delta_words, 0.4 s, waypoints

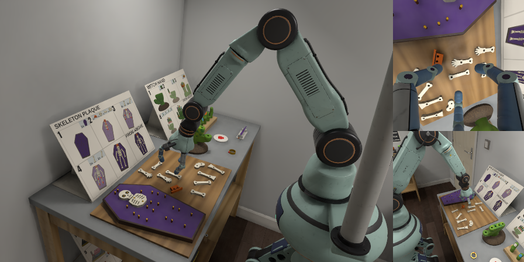R -24 593 836, -24 97 7, -36 -16 92, 70, tips 0 -43 146, 38 22 147, -37 22 147. Base. Camera 695, 5 47 88, 99 -11 0

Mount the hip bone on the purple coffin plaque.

R right 72 down 24 away 96 tipnear 6 cw 32 tipright 3 open 1t500500500i500500500m500500500 B500500500
